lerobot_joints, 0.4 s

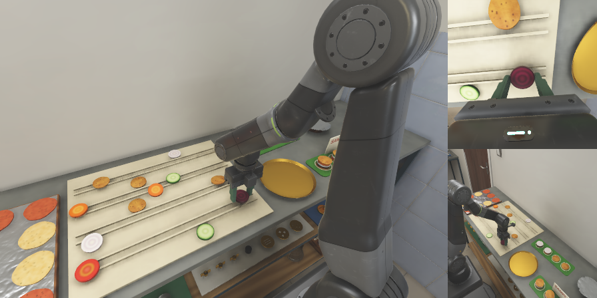R joints -11 26 108 0 46 12, 435 9 48, 0 0 -100, -1 -100 0, 52. Torso joints 411. Base. Camera 44 319 601, 69 -41 -60, -49 -87 3
{"j1.pos": -11.3, "j2.pos": 26.4, "j3.pos": 107.9, "j4.pos": 0.1, "j5.pos": 45.7, "j6.pos": 11.6, "grip.pos": 48, "t1.pos": 410.9, "forward.pos": 0.0, "left.pos": 0.0, "turn_left.pos": 0.0}

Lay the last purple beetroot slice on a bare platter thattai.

{"j1.pos": -11.0, "j2.pos": 25.8, "j3.pos": 107.4, "j4.pos": 0.1, "j5.pos": 46.8, "j6.pos": 11.3, "grip.pos": 47, "t1.pos": 410.9, "forward.pos": 0.0, "left.pos": 0.0, "turn_left.pos": 0.0}
